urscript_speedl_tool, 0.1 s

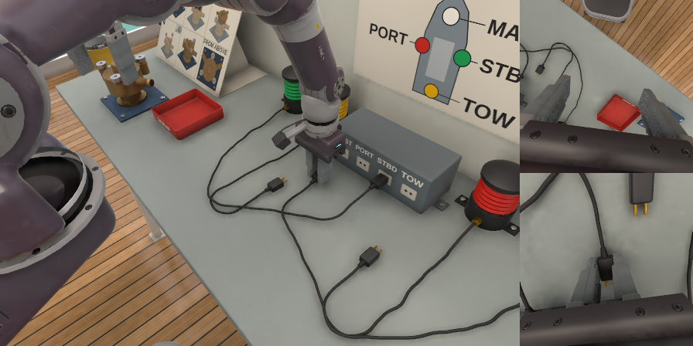R 73 556 561, -1 100 0, -62 0 79, 21. L -286 271 555, 0 100 0, -89 0 46, 94. Base. Camera 1459, -7 69 72, 100 10 0

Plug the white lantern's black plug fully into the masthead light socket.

speedl(in_tool([0.001, 0.000, 0.006, 0.00, 0.00, 0.00]), a=5) # right
rq_move(255) # right
speedl(in_tool([0.000, 0.000, 0.000, 0.00, 0.00, 0.00]), a=5) # left
rq_move(0) # left
set_base([0.000, 0.000, 0.00])
